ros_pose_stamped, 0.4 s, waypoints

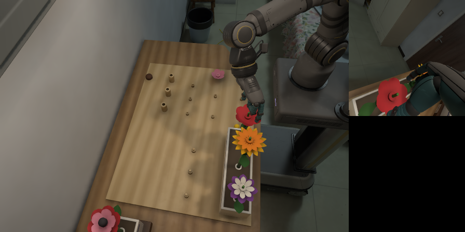R 313 318 277, -2 -3 -100, -46 89 -1, 47, tips 12 -2 105, 13 80 105, 5 36 62. Base. Camera 414 735 878, 16 -51 -85, -98 -18 -7
pose: {position: {x: 0.3129, y: 0.3176, z: 0.2768}, orientation: {x: 0.237, y: -0.971, z: 0.010, w: 0.013}}
gripper: {position: 0.0470}
thumb: {thumb_x: 0.0123, thumb_y: -0.0016, thumb_z: 0.1047}
index: {index_x: 0.0126, index_y: 0.0795, index_z: 0.1053}
middle: {middle_x: 0.0055, middle_y: 0.0365, middle_z: 0.0625}
base: {forward: 0.0000, left: 0.0000, turn_left: 0.000}

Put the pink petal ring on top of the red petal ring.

pose: {position: {x: 0.3352, y: 0.2505, z: 0.3168}, orientation: {x: 0.112, y: -0.994, z: 0.005, w: 0.012}}
gripper: {position: 0.0421}
thumb: {thumb_x: 0.0123, thumb_y: 0.0022, thumb_z: 0.1047}
index: {index_x: 0.0126, index_y: 0.0749, index_z: 0.1053}
middle: {middle_x: 0.0044, middle_y: 0.0365, middle_z: 0.0625}
base: {forward: 0.0000, left: -0.0002, turn_left: 0.000}
